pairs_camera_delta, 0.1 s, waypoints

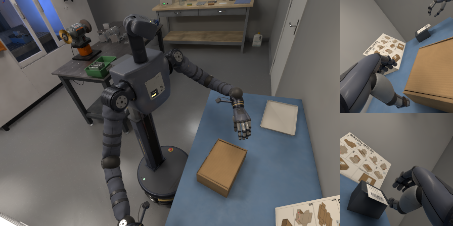R 28 517 671, 80 60 5, 40 -47 -78, 27, tips 15 27 124, 21 68 125, 4 69 125, -12 68 122, -28 70 109. L 368 110 970, 11 95 31, 6 -31 95, 87, tips 15 4 124, 21 -98 126, 4 -98 125, -13 -98 122, -27 -95 107. Base. Camera 1783, -12 -73 -67

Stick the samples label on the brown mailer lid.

R: position x=+12 y=+29 z=+23 rotation rx=-2.5 ry=+3.8 rz=-3.6 grip=-10 thumb thumb_x=+1 thumb_y=+12 thumb_z=-2 index index_x=+0 index_y=-6 index_z=-1 middle middle_x=+0 middle_y=-4 middle_z=-1 ring ring_x=+0 ring_y=-1 ring_z=+0 little little_x=+0 little_y=-1 little_z=+0 | L: position x=+1 y=+1 z=+0 rotation rx=+0.0 ry=+0.0 rz=+0.0 grip=-1 index index_x=+0 index_y=+0 index_z=+1 middle middle_x=+0 middle_y=+1 middle_z=+0 ring ring_x=+0 ring_y=+0 ring_z=+0 little little_x=-1 little_y=-3 little_z=-2 | base forward=+0 left=+0 turn_left=+0.0
